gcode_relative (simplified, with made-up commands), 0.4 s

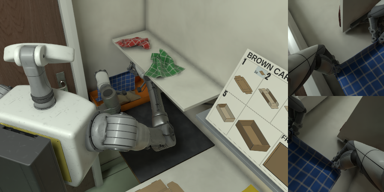R 787 19 190, 48 69 -54, 31 44 84, 0, tips 17 43 136, 26 56 136, 6 54 135, -11 52 132. L 646 136 190, 59 53 -62, -46 -41 -79, 0, tips 17 -43 135, 25 -54 136, 6 -52 135, -11 -51 131. Base. Camera -462 -523 1108, 72 27 -64, 34 -94 -1

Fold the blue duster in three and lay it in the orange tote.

T1 G91 G1 X-5.6 Y-7.3 Z-12.5 A-3.5 B2.6 C-0.1 S0.5
T2 G91 G1 X-5.4 Y-6.7 Z-11.3 A-1.8 B2.2 C-0.1 S0.0
T2 M100 (thumb) 0.0 -0.2 -0.9
